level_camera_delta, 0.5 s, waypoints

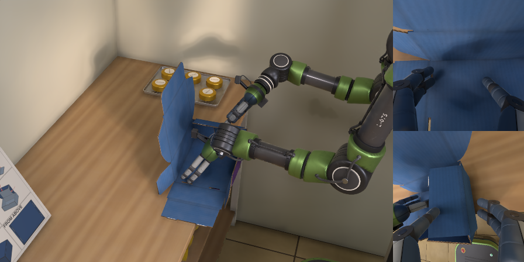R 147 993 1443, -62 78 -13, 26 36 90, 70, tips 0 -44 146, 12 43 147, -12 43 147. L 32 1072 1288, -50 85 17, 37 3 93, 90, tips 0 54 146, 12 -53 147, -12 -51 147. Base. Camera 1094, 2 59 81, 100 -4 0

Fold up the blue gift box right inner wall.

R486442472528527475512t500494499i500505500m500505500 L508478495496501500536t500521499i500480499m500473498 B500500500
